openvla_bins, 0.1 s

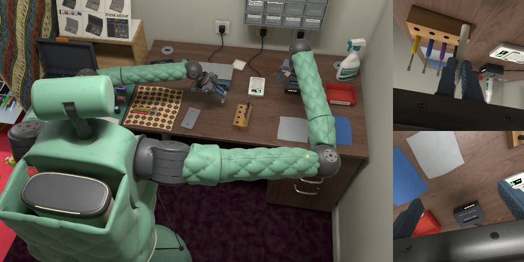R 440 -217 1669, 5 59 81, -92 -29 26, 110. L 137 -186 1826, 73 50 46, 18 -80 57, 11. Base. Camera 1673, -5 -59 -81

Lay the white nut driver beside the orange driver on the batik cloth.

128 128 128 128 128 128 255 115 128 130 130 120 134 0 128 128 128
